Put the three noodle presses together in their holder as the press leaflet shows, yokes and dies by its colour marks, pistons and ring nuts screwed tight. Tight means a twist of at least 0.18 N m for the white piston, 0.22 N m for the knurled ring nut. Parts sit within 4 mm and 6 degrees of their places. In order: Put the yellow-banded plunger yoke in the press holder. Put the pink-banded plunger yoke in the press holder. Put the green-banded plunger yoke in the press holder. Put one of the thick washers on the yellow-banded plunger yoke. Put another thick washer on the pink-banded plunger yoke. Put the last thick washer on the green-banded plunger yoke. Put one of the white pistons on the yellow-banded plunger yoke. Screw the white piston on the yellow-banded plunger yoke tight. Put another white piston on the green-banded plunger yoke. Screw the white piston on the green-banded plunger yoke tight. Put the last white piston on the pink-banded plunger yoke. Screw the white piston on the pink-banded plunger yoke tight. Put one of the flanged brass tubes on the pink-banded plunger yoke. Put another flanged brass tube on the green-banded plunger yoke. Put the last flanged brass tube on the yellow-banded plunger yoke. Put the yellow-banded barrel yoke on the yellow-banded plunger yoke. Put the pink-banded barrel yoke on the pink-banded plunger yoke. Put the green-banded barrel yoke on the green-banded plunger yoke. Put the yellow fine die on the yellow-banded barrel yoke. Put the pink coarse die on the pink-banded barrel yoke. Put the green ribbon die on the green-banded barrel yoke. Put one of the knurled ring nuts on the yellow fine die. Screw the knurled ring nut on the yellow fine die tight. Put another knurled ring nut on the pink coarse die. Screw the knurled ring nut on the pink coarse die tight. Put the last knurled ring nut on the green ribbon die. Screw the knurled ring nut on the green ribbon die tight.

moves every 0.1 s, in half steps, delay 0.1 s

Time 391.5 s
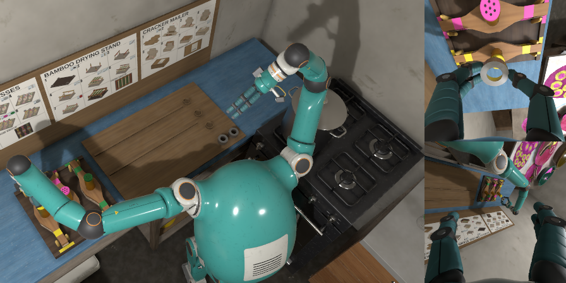C556 R561741441439575473473448419126t500425646i512574647m488574647e636753489 L394852399500600500551500414040t500529645i512472647m488472647e456806361

L504520495503500499500
L505526493504500500500
L505528493
L504526495503500499500
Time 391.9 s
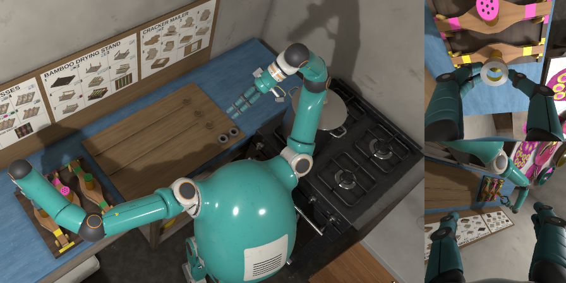C556 R561741441439575473473448419126t500425646i512574647m488574647e636753489 L395856398500600502551501414040t500529645i512472647m488472647e457807359

L503524499
L500522500
L500522500
L500516500
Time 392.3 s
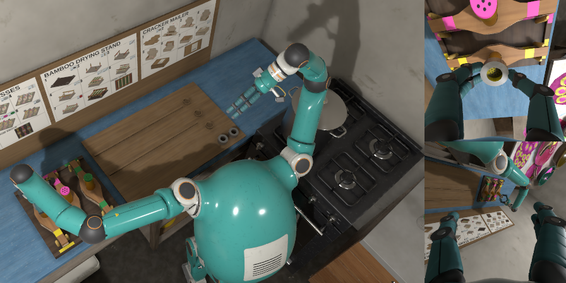C556 R561741441439575473473448419126t500425646i512574647m488574647e636753489 L395862398501600502551502414040t500529645i512472647m488472647e458808358

L500508500
hold
hold
L500508500500536500500t500477492i500519494m500519495e498508499
L500510500500572500500t500476492i500520494m500520495e497510501
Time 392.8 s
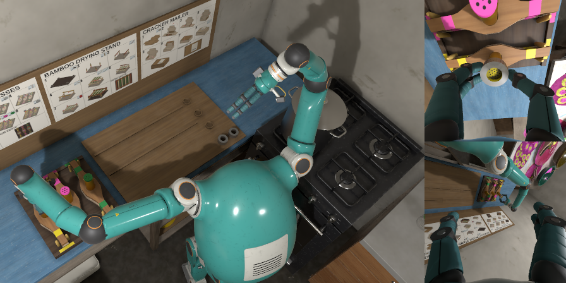C556 R561741441439574473473448419126t500425646i512574647m488574647e636753489 L395862398500600503551502414039t500528645i512472647m488472646e458807358

L500510500500598500500m500520494e497506503
L502510501498612499500t500476491e496504505
L502510501498618499500e496502505
L502510501499618497500e498502504
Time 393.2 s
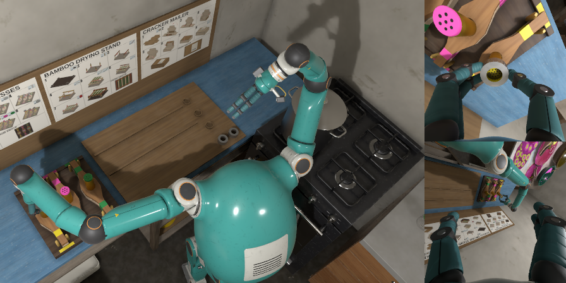C556 R561741441439574473473448419126t500425646i512574647m488574647e636753489 L395863398501600502485502401039t500528645i512473646m488473646e457809358

L502510501499620497500e498502504
L503510499500620500500e498504499
L503510499500618500500e499506497
L503510499499620497500e500502500
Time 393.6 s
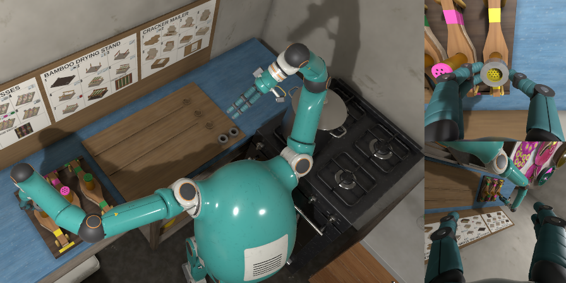C556 R561741441439574473473448419126t500425646i512574647m488574647e636753489 L395863398501600500414501450039t500528645i512473646m488473646e457809359

L503510499499618497500e500502500
L503510497499618497500e502504496
L502510496498620499500e502504494
L502510496498620499500e502504494
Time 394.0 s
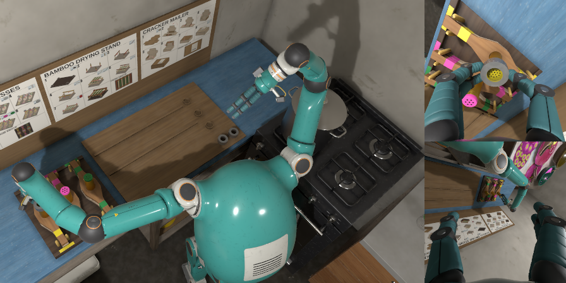C556 R561741441439574473473448419126t500425646i512574647m488574647e636753489 L395863399500600499407501536039t500529645i512473646m488473646e457810359

L502510494499618497500e502506494
L502510494499618497500e502504494
L502510494498620499500e503506493
L500510494498620499500e503506493
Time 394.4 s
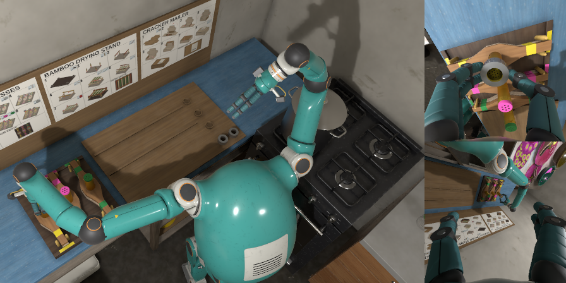C556 R561741441439574473473448419126t500425646i512574647m488574647e636753489 L395863399499600499470501595039t500528645i512473646m488473646e457810358

L500510494498618499500e503508493
L500510494498618499500e502506494
L500510496498618499500e502504496
L498510495499620497500e501504498
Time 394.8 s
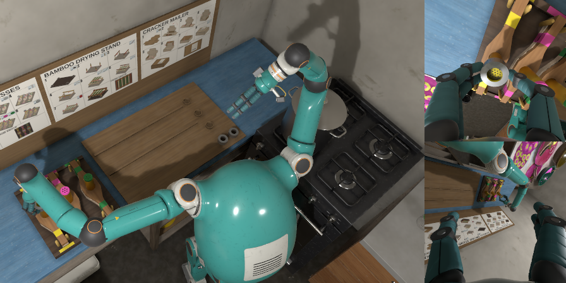C556 R561741441439574473473448419126t500425646i512574647m488574647e636753489 L395863398497600500556502583039t500528645i512473646m488473646e458812357

L498510495499620497500e501504498
L500508496498618499500e501504498
L498508495498616499500e500504500
L498508495498604499500e500504500
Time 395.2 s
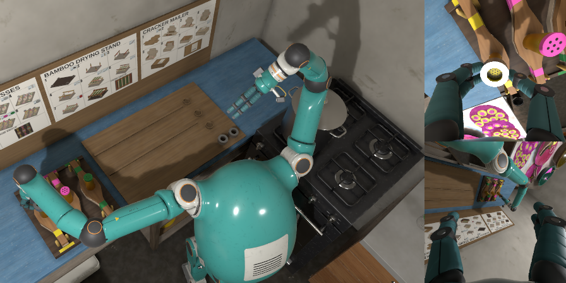C556 R561741441439574473473448419126t500425646i512574647m488574647e636753489 L395863398498600502600502508039t500528645i512473646m488473646e458812357

L499508497500564500500
L499508497500524500500
hold
hold
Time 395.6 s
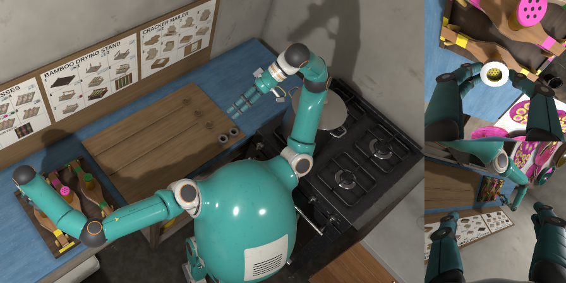C556 R561741441439574473473448419126t500425646i512574647m488574647e636753489 L395863398499600503591502459039t500528645i512473646m488473646e458813357

L499502497t500481495i500515496m500515497
L499498497t500494499i500505499m500505499
L499498497500498500500t500501500i500499500m500499500
L498498499500496500500t500502500i500498500m500498500
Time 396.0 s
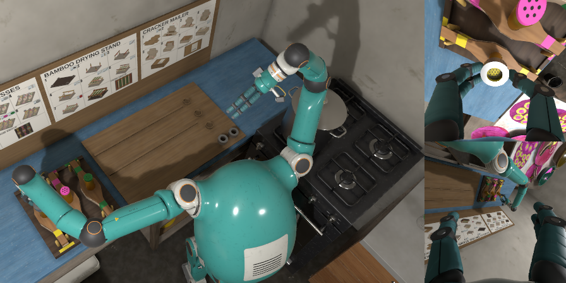C556 R561741441439575473473448419126t500425646i512574647m488574647e636753489 L395863398499600502591502459041t500530645i512472646m488472647e458812357

L500498500500482500500t500503500i500497500m500497500
L500500500500462500500t500503500i500497500m500497500
L500500500500428500500i500497500e503500497
L502500501500398500500t500501500m500498500
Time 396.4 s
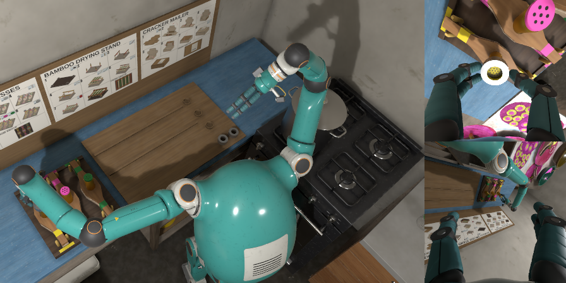C556 R561741441439574473473448419126t500425646i512574647m488574647e636753489 L395863398499600502598502481047t500533645i512469646m488469647e458812357

L502500501500386500500t500501500m500498500e500500500
L500500500500382500500i500499500
L501500498500382500500e500500500
L500500500500382500500t500501500m500499500
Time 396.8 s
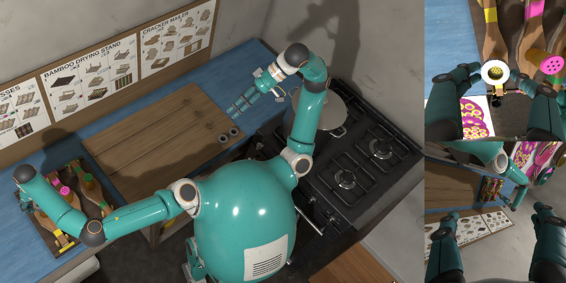C556 R561741441439575473473448419126t500425646i512574647m488574647e636753489 L395863398498600500578501562050t500534645i512467646m488467647e458811357

L500502500500382500500
L502502501499384502500e499498502
L502500501499384502500i500499500
L500500500500382500500e495500507
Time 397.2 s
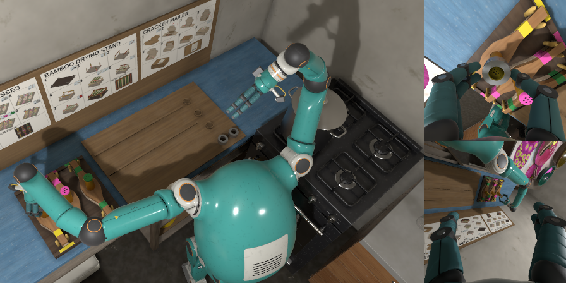C556 R561741441439574473473448419126t500425646i512574647m488574647e636753489 L396863398498600498500502600051t500535645i512467646m488466647e458811357

L497500501500382500500
L497500501500382500500
L500500500500382500500e495498507
L502500501500382500500
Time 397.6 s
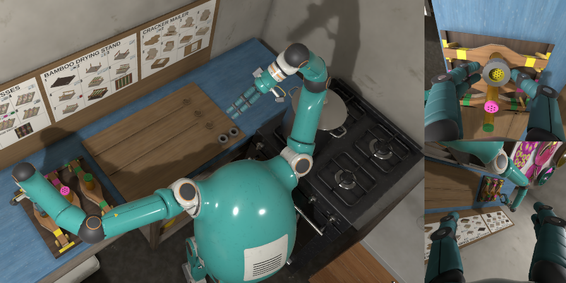C556 R561741441439575473473448419126t500425646i512574647m488574647e636753489 L395863398500600498422502562052t500535645i512466646m488466647e457809359

L500500500500382500500
L498500499499384502500e500502500
L499500502499382502500
L499500502500384500500
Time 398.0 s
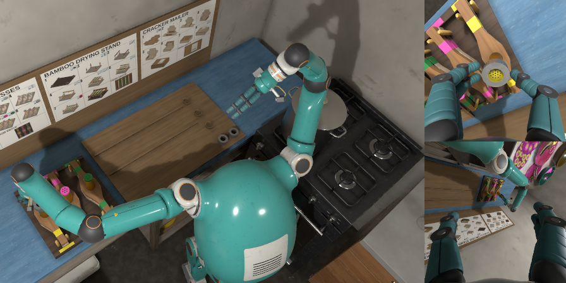C556 R561741441439574473473448419126t500425646i512574647m488574647e636753489 L395863398501600499402501478052t500535645i512466646m488466647e457809359

L500500500500384500500e500498500
L500500500500382500500
L499500497500382500500e502502496
L498500499500382500500
